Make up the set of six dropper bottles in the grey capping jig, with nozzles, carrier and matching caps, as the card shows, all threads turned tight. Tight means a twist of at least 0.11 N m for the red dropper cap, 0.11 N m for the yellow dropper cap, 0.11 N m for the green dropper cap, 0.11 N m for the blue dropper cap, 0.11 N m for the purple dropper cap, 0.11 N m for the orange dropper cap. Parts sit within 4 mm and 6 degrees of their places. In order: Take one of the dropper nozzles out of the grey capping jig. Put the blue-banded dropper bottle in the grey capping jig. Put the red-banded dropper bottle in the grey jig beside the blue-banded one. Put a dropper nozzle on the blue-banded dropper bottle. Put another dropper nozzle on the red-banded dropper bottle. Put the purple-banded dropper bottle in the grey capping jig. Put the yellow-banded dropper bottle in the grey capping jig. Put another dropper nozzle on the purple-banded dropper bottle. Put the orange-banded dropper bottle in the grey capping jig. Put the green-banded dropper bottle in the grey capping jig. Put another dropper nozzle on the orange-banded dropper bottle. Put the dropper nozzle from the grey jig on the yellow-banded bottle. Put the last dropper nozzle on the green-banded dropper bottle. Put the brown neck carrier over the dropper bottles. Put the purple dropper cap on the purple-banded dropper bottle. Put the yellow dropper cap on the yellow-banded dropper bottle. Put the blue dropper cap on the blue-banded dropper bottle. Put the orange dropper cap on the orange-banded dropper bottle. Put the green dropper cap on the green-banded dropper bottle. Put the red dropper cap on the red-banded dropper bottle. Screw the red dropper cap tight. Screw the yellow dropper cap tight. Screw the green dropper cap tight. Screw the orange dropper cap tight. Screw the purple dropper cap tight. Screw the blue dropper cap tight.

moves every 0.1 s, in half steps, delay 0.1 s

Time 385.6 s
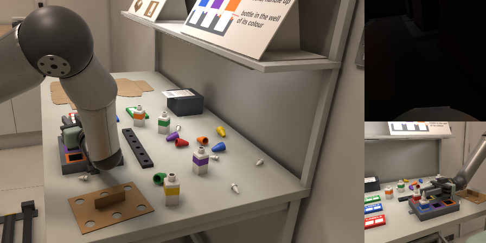C523 R424588464438495579421501438026e458518366

R539484481507502466500
R562492468510500445500
R584504459511500428500
R594512455511494420500
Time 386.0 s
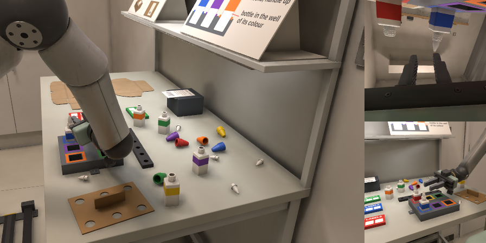C523 R435586458440511579426530440026e450507363

R600516452513488416500
R600518452510482416500
R601520451507478415500
R601520454507474415500
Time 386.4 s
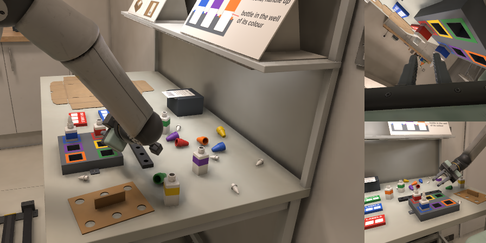C523 R454589449447537576460568439026e442500361

R601520454504468418500
R604522454501464421500
R603522455498460423500
R603520453495456423500
